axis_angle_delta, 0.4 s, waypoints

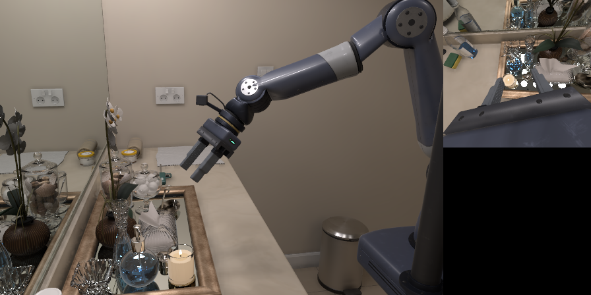R 183 588 1081, -12 66 -74, 96 26 8, 61. Camera -607 652 1363, 95 -16 -28, -16 -99 1

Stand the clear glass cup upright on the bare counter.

position: 6.0 6.9 -3.5; rotation: 0.08 0.75 0.66 6.4
